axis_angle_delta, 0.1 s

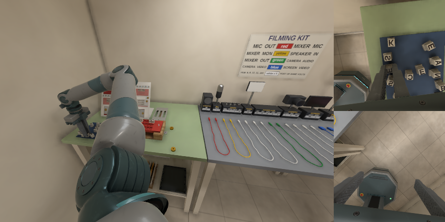R 514 -95 257, 0 0 -100, 0 -100 0, 128. L -78 818 29, 0 0 -100, 59 81 0, 15. Base. Head 60 31. Camera 99 81 526, 43 74 -51, 86 -50 0

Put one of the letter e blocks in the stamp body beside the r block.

right position: 0.0 0.0 0.0; rotation: 0.70 -0.72 0.04 0.1
left position: 0.0 0.0 0.7; rotation: -0.80 0.60 0.02 0.2; gripper: 0.0
base: 0.0 0.0 0.0
